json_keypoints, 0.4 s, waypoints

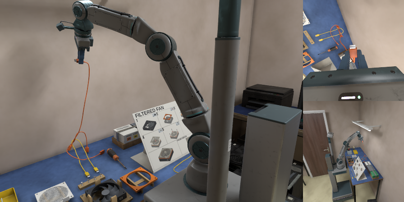R 619 201 533, 46 -1 -89, 86 -25 45, 19. Base. Camera -327 590 612, 73 -62 -28, -66 -75 -3
{"arm": {"points": [563.8, 202.8, 639.6, 602.5, 206.1, 524.4, 635.6, 196.3, 541.7]}, "base": [0.0, 0.0, 0.000]}

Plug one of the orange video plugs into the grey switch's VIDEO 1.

{"arm": {"points": [569.6, 204.4, 643.5, 622.4, 206.2, 535.3, 639.0, 201.0, 545.2]}}
